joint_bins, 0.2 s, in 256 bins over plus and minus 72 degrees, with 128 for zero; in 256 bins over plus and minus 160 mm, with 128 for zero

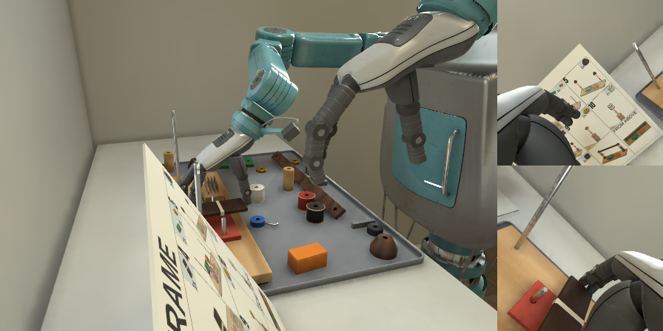R joints 107 9 -102 86 57 -72 85, 598 15 78, 1 0 -100, 100 2 1, 92, tips 15 -6 125, 21 102 126, 4 101 125. L joints 130 70 -93 119 82 -82 50, 502 306 257, 0 0 -100, -100 0 0, 96, tips 15 12 123, 21 -106 124, 4 -106 125. Torso joints 211. Base. Camera 709 595 384, -26 -89 -37, -96 28 -1

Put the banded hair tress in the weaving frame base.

127 127 125 126 127 131 130 205 128 128 128 128 128 128 128 128 128 128 128 128 128 128 128 128 255 128 128 128 128 128 128 128 128 128 128 128 128 128
